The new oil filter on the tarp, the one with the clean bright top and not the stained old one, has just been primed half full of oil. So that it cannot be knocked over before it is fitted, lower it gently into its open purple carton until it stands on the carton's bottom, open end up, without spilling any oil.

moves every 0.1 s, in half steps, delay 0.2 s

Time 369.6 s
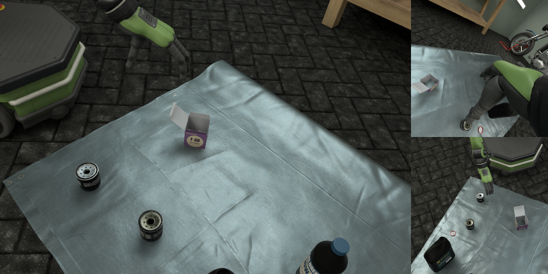C549 R489614402500600500600500499096t515488623i521606624m504606625r487607622e416513404

hold
Rm500498500
Ri498500500m500481499r500489501
Ri496500500m500456485r500458494
Ri495500500m502445462r502437467
Rm502458456r503449447
Ri498500500m502482469r502477457
Rr501496479
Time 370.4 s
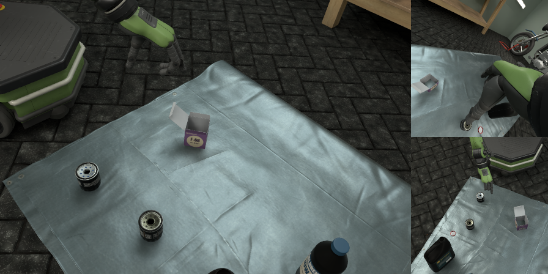C549 R489614402500600500600500499073t515488623i516605624m505548591r489543591e416513404

Rm500499494r500499493
Rt500501500i500499500m500500495r500500495
R498500498t500505501i500496501
R497500495t500506501i500495501
R491502484497500495500
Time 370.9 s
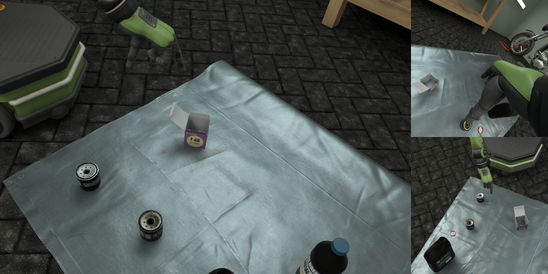C549 R489614402500600500600500499069t515490623i516603624m506544575r490540567e415513404

R484504470495500493500
R472508451492500490500
R461512434489500485500
R447522423485500485500
R435530421481502484500
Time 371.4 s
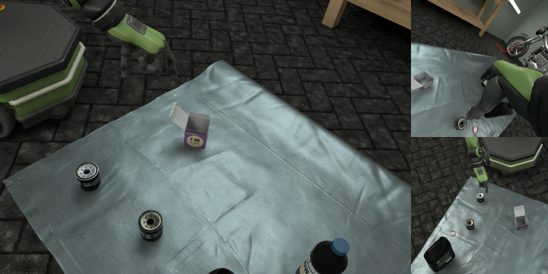C549 R484616391508600495600492499063t515494624i516600625m506544574r490540566e406516394

R428540427479504485500
R424550437478504487500
R418558452477506493500
R415566468477508495500
R417572488478508499500
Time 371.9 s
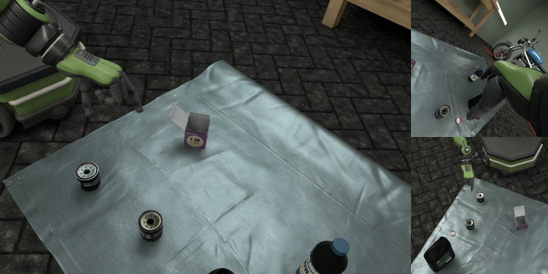C549 R463629372520595474598479498063t515494624i516600625m506544574r490540566e378536377

R419580505479506504500
R427580525480504508500
R433576545483504511500
R442574563489502514500
R453568576492500517500
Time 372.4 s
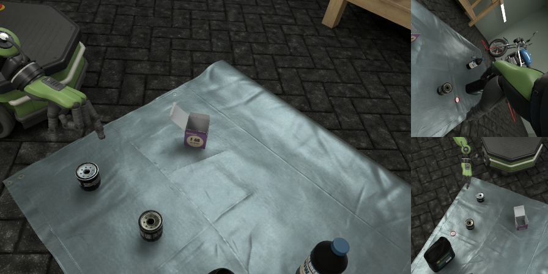C549 R445647375514590458598483497063t515494624i516600625m506544574r490540566e351571379

R462558584494498517500
R471546586496494518500
R480534575499494514500
R487524561502494511500
R492516539501496506500
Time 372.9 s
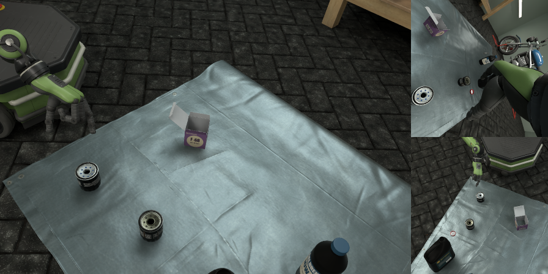C549 R436661396503589454600497500063t515494624i516600625m506544574r490540566e341601398

R495508522501498504500
R498504510
hold
hold
hold
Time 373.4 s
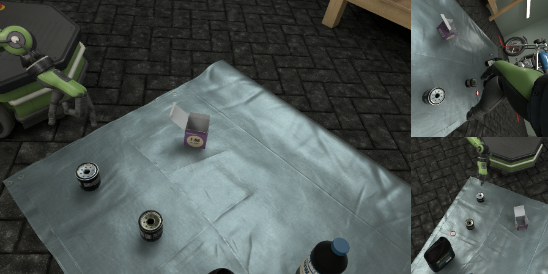C549 R434663401501589455600500501063t515494624i516600625m506544574r490540566e340606404

R498504500
R498514500e498512500
R500528500e500528500
R500540500e500540500
R500550502e499546504
R500556502e499552506
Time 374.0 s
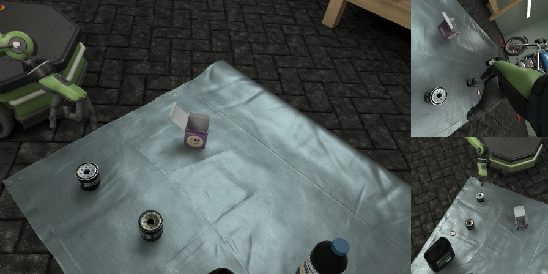C549 R434668401501589455600500501063t515494624i516600625m506544574r490540566e340611404

R500554500e499550504
R500546500e500546500
R500544500e500544500
R500544502e500544500
R500546502e500546500
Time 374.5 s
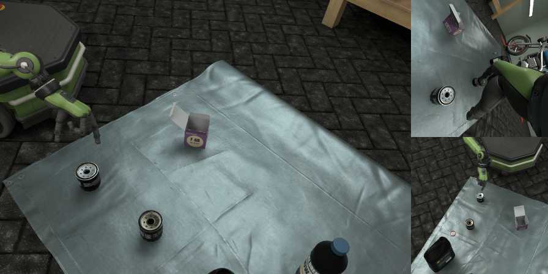C549 R434682401500590455600500502063t515494624i516600625m506544574r490540566e339624404

R500548500e500546502
R500548500e500546500
R500544500e500544500
R500540502e498542498
R500532502e500538492
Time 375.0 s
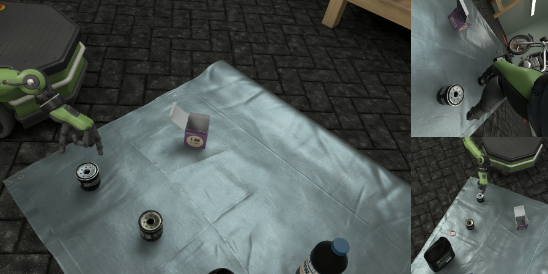C549 R434695401500590455600500502063t515494624i516600625m506544574r490540566e339637404

R500520500e499524494
hold
hold
hold
R500502500
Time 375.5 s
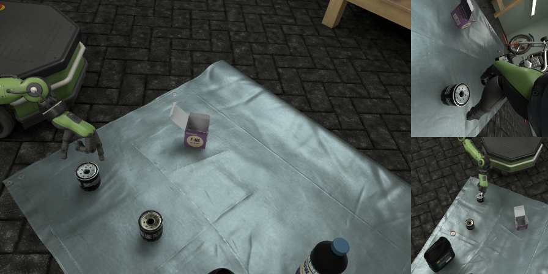C549 R434699401501589455600500501063t515494624i516600625m506544574r490540566e339642403

hold
R500502500
R500504498500498500500
R500510498
R501522496500496500500
R501536496500492500500
R499548496500490500500
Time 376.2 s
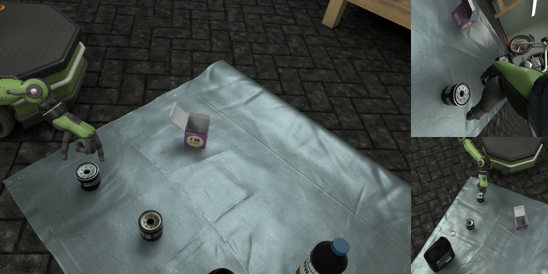C549 R434701401501589455600500503063t515494624i516600625m506544574r490540566e339643404

R500552498500490500500
R500546500500492500500
R500534500500494500500
R500520500
R500510500500498500500
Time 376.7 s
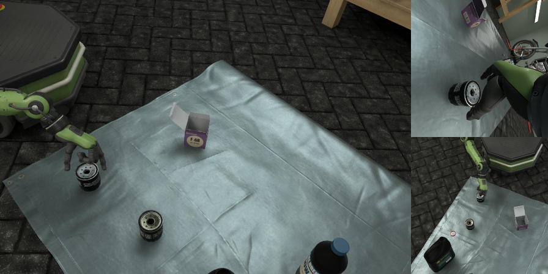C549 R434712400504589455599500510063t515494624i516600625m506544574r490540566e339647410

hold
hold
R498502500t500504500i500496500
R498506502t500506500i500493500
R500504502500498500500t500506500
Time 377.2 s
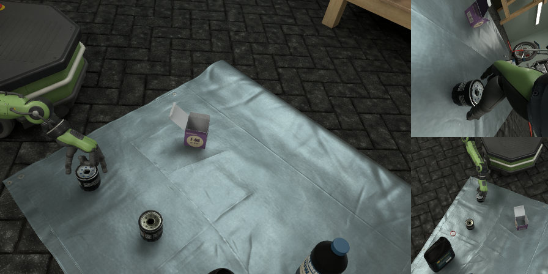C549 R434714400505589455599500512061t515495624i516599625m506544574r490540566e339648411

Rt500506500i500494500
Rt499506500i499494500
R500500500t500506500i500493500
Rt500506500i500494500
Rt500506500i500494500
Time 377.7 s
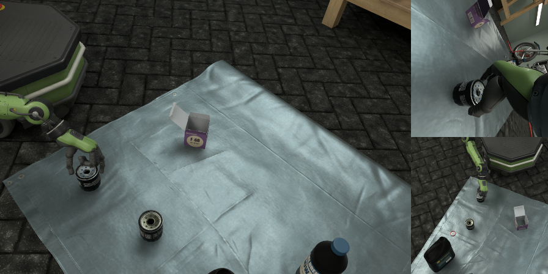C549 R434715401506589455599500513046t515505624i515588625m506544574r490540566e339648411

Rt500505500i500499500
Rt500505500i500494500r500500499
Rt501513500i501485500m500500497r500500497
Rt501521498i501477498
Rt502522498i502477498m500500497r500500497
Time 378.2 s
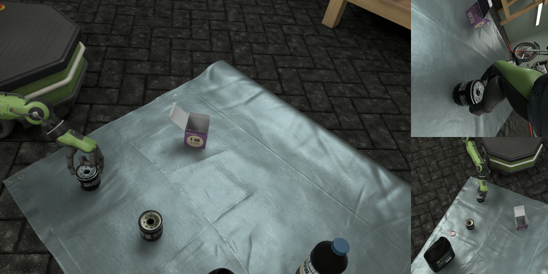C549 R434715401506589455599500513041t515508624i515585625m506544574r490540565e339648411

Rt501523498i502477497m500500497r500500497
Rm500500497
Rm500500497r500500497
Rm500500497r500501497
hold
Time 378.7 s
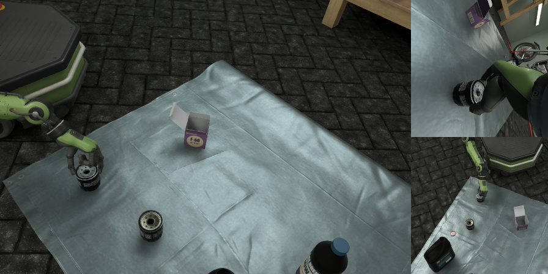C549 R434715401506589455599500513040t515509624i515584625m506544569r490540561e339648411

Rt502523497m500500497r500501497
R500498500
R500494500500502500500m501500497r500501498
R500482500
R502466500500504500500
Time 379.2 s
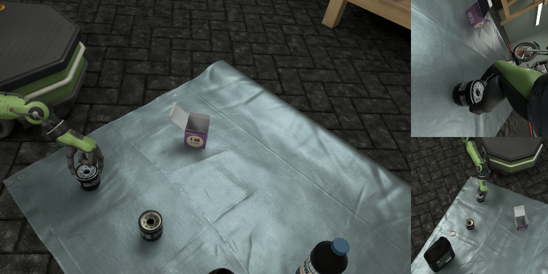C549 R434714400505589455599500512040t516509624i515584625m506544564r490542557e339648411

R502448500500510500500m500501499r500501499
R506430501500516500500
R515414507500522500500
R526404512500528500500
R543406519500528500500
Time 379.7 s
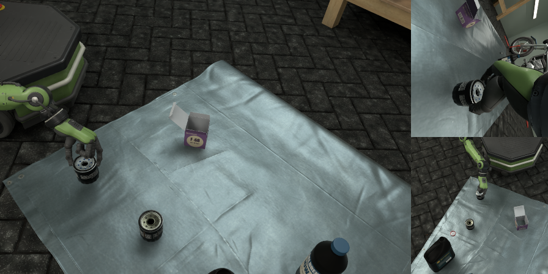C549 R436700401500589455600500501041t516509624i515584625m507545563r490543555e340643405

R560416525500520500500
R574430534500506500500
R584442538500492500500
R587456543500484500500
R590466546500478500500
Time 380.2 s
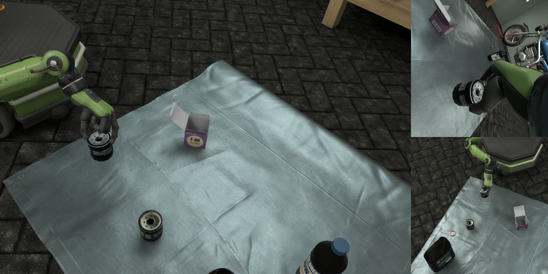C549 R452680408495589456599500489041t516509624i515584625m507545563r490543555e361654415

R590474550500476500500
R591478552500474500500
R591484554500474500500t500523497
R590488556500474498500
R589490560500474498500
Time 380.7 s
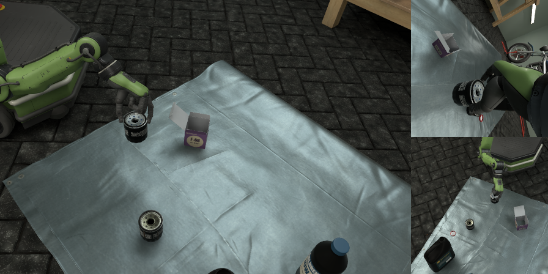C549 R476674421504589455599501510041t516509624i515584625m507545563r490543555e384658432

R589490562500474498500
R587494563500474500500
R586496567500476500500
R582498569500476498500
R575498569500478498500
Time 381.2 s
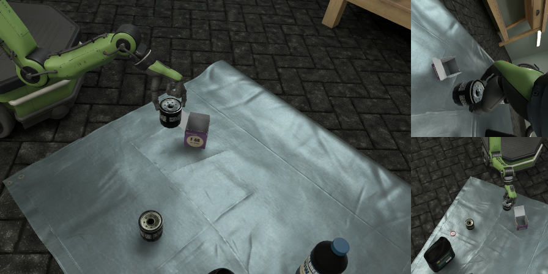C549 R500672438514589458594501533041t516509624i515584625m507545563r490543555e404654448

R564500563500480498500
R553500556500484498500
R537500545500488498500
R526500532500492500500
R514500519500496500500
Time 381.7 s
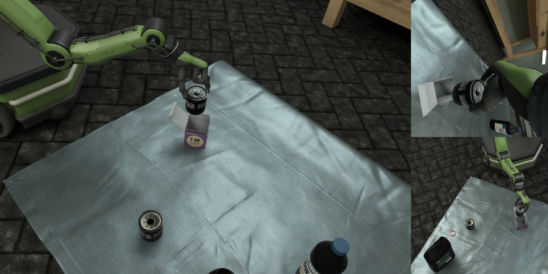C549 R516673453522589460588500548041t516509624i515584625m507545563r490543555e415646458

R506498509
hold
R500498502500500500500t499523497
hold
hold
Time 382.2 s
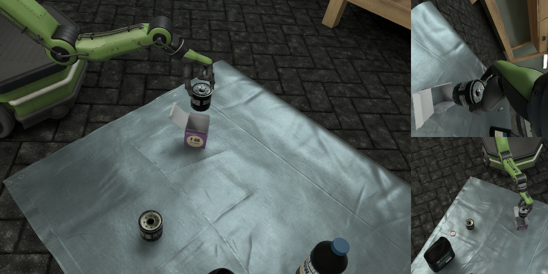C549 R518673455522589461587500550041t515509624i515584625m507545563r490543555e417645459

hold
hold
R500502500
R500512498
R500522498
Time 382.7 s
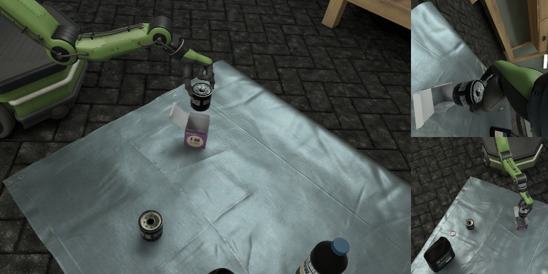C549 R518673455522589461587500550041t514509624i515584625m507545563r490543555e417645459

R500534498
R500544498
R500552500
R500554500
R500550500t502522498
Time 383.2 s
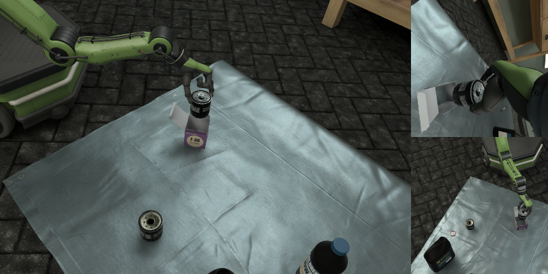C549 R518683455522589461587500550041t514509624i515584625m507545563r490543555e416646459

R500544500
R500540500
R500540500
R500540500
R500538500
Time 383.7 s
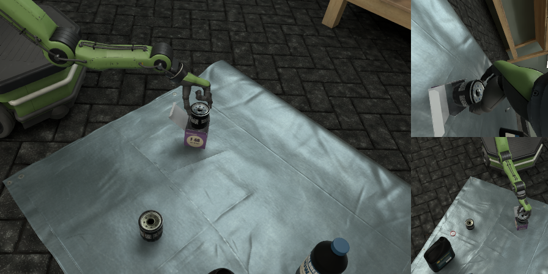C549 R518696455522589461587500550041t515509625i515584625m507545563r490543555e415647459

R500538502
R500538502
R502534502
R500530500
R500522500
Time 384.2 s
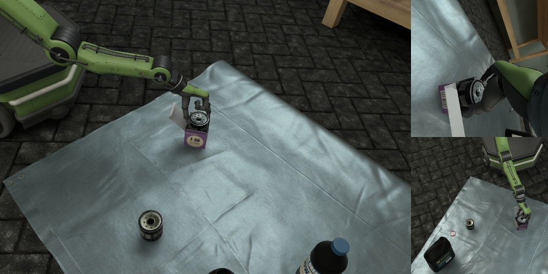C549 R518707455522589461587500550041t515509625i515584625m507545563r490543555e417645459

R500516500
R502506500
R500502500
R500500500
hold
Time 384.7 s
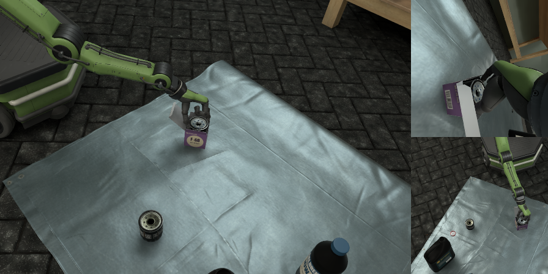C549 R518711455522589461587500550041t515509625i515584625m507545563r490543555e419644459

hold
hold
hold
hold
R500502500
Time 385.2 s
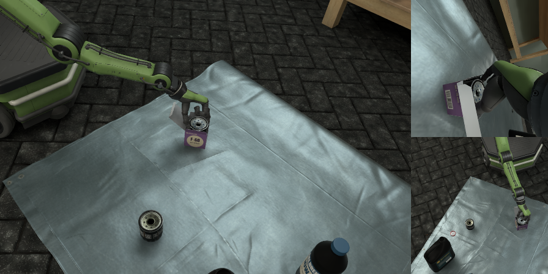C549 R518711455522589461587500550041t515509625i515584625m507545563r490543555e419644459

R500506500
R500510500
R500510500
R500510500
R500510500
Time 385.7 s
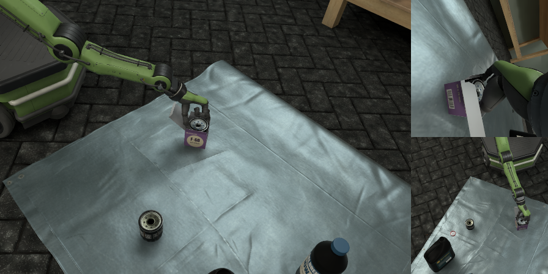C549 R518713455522589461587500550041t515509625i515584625m507545563r490543555e420643459

R500510500
R500512500
hold
R498500500
hold
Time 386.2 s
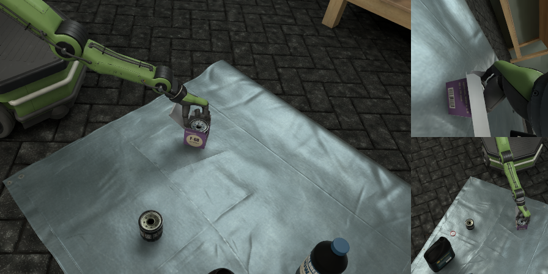C549 R519714455523589461587500550041t514508625i515583625m507545563r490543555e421641459

hold
hold
hold
hold
Rt501516499i501486499
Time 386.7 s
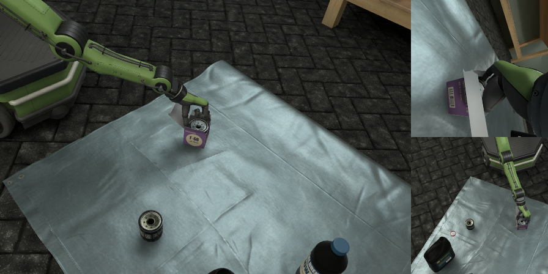C549 R518714455522589461587500550041t515508625i515583625m507545563r490543555e421641459

R498500498t500504500i500497500
Rt500499500i500501500
Rt500497500i500502500
Ri500503500
hold
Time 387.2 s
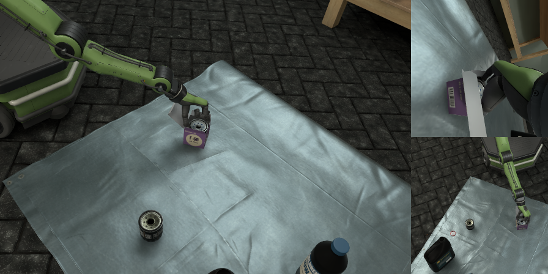C549 R518714455522589461587500550042t515508625i515584625m507545563r490543555e421642459

Rt500496500
Ri500503500
Rt500495500i500504500
hold
Rt500494499i501505499
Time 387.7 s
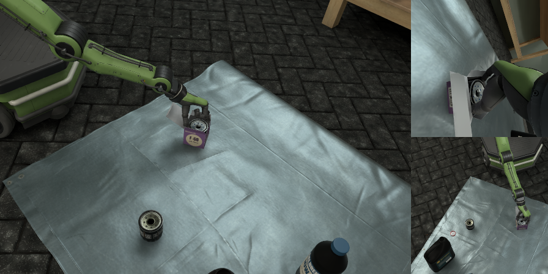C549 R518714455522589461587500550042t515507625i515584626m507545563r490543555e421642459

hold
Rt499493499i500506499
hold
Rt500492499
R499500496t500491499i500507500
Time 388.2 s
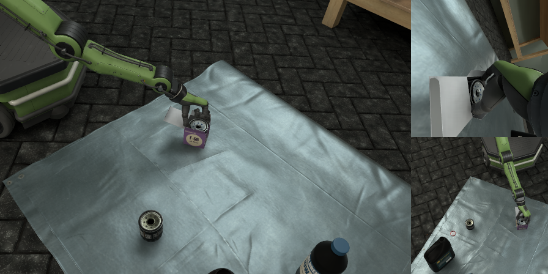C549 R518714455522590461587500550042t515508625i515584625m507545563r490543555e421642459

hold
Rt499490499i500508500
Rt499489499
Ri500509499
Rt499489499
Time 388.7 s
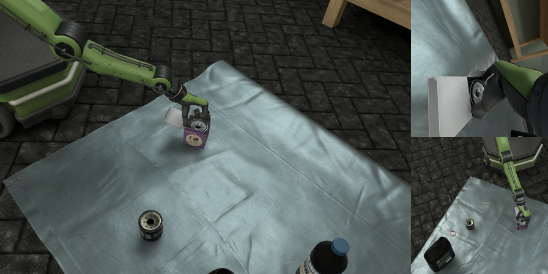C549 R518714455522589461587500550042t515507625i515584626m507545563r490543555e421642459

Rt499488499
Rt499488498i500510499
R499496496t498487498
R499490496i499511499
R501482496t498486498
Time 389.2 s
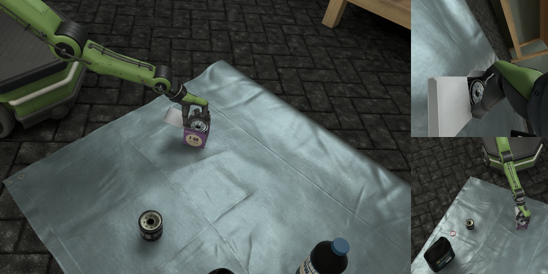C549 R518714455522590461587500550043t515507625i516584626m507545563r490543555e420642459

R502472498
R502454502t499488497i499510498m500499503r500499502
R500436508500498500500t500499500i500501500m499499512r500497511
R499438522500494498500t500510501i500490500m500499509r500498508
R496460538500490500500t501523501i501477499m500500502r500500503
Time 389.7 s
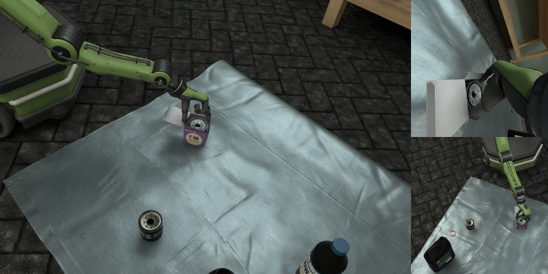C549 R518705456522589461586500550054t514498623i515591625m507544567r490541559e416646459

R495484534t501500500i500501500m500500499r500500499
R498492520500496500500t501498499i500506500m500500503r500500503
R500500510500498500500t500492499i500513500
Rr500500503
Ri500503500
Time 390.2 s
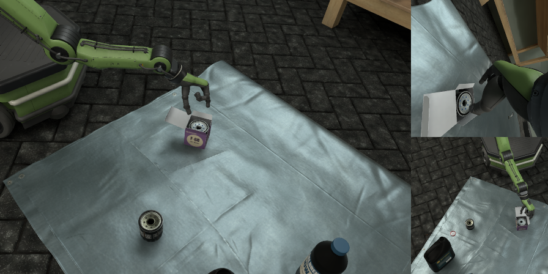C549 R518699462525589462584500555042t515507624i515585625m506543574r490540565e415647463

hold
hold
hold
hold
hold
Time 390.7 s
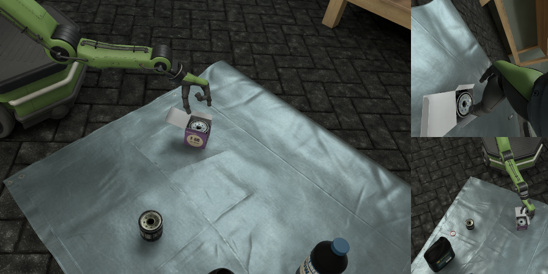C549 R518699463525589462584500555045t515506624i515588625m506543574r490540566e415647463

R500498502
hold
hold
hold
R500504500
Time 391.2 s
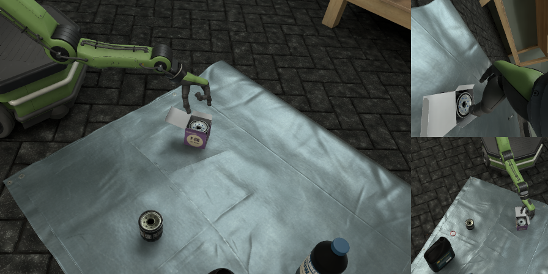C549 R518699463525589463584500555045t515506624i515588625m506543574r490540566e415647463

R503508503
R507516508500498500500
R510524510
R510530508500498500500
R507532506
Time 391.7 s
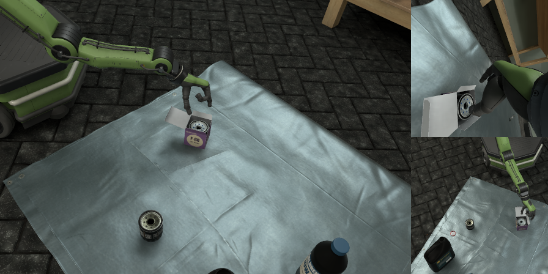C549 R519702464525589463583500556045t515506624i515588625m506543574r490540566e417645463

R503530503
R500524498
R498514489500502500500
R496506483500504500500
R496502483500504500500
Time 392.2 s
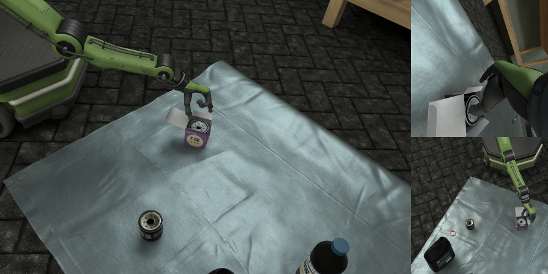C549 R520709464525589463583500555045t515506624i515588625m506543574r490540566e420642463

R497498485
R498498489500502500500
R497500495
hold
hold
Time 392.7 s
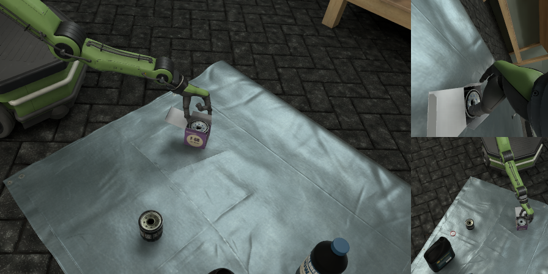C549 R519709461524589462585500553045t515506624i515588625m506543574r490540566e419644461

hold
R502496502
R503492507
R501478513500498500500
R498466518500496500500
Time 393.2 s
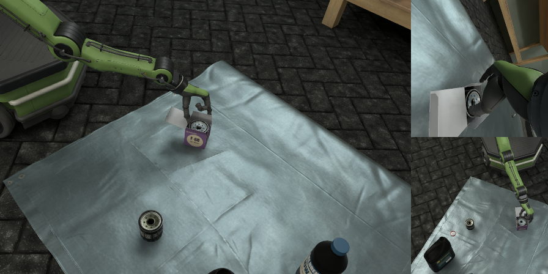C549 R519708461524589462584500554045t515506624i515588625m506543574r490540566e419644462

R490462518500496500500
R483464515500496500500
R484476507
R491488504500498500500
R496496501
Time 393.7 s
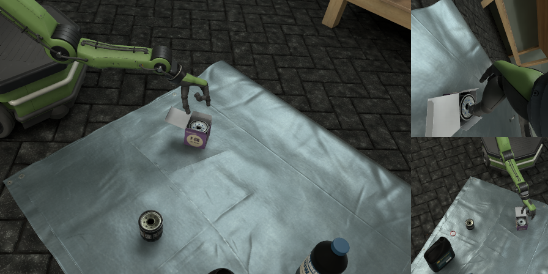C549 R516699465525589463583500556045t515506624i515588625m506543574r490540566e414648464

hold
hold
hold
hold
R502504498
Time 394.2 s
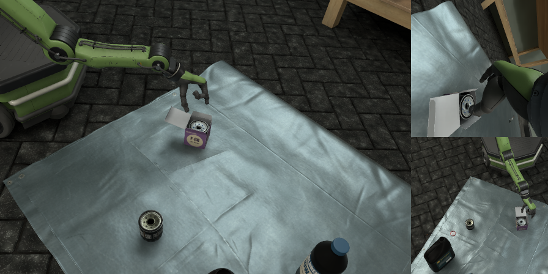C549 R516699465525589463582500557045t515506624i515588625m506543574r490540566e413648464

R504508499
R511518498500500500500
R515528497
R516534493500502500500
R512532492
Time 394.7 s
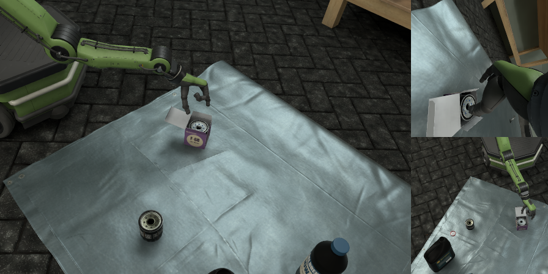C549 R518703465525589463583500556045t515506624i515588625m506543574r490540566e416646464

R504524489500502500500
R499516485500504500500
R497510485
R497502487500504500500
R498500489
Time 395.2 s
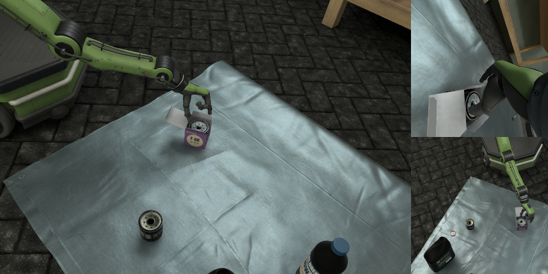C549 R519709461524589462584500554045t515506624i515588625m506543574r490540566e419643462

R497500493
hold
hold
hold
R501496504
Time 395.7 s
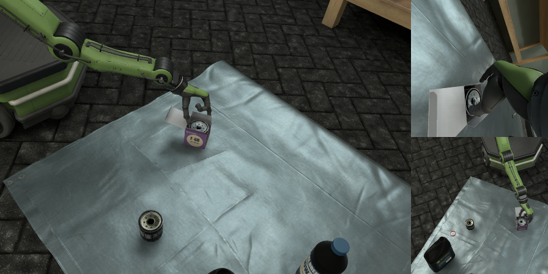C549 R519709460524589462585500553045t515506624i515588625m506543574r490540566e418644461

R500490508500498500500
R498478518497492505500
R490468527494486511500
R471464531489478514500
R448472532486474517500
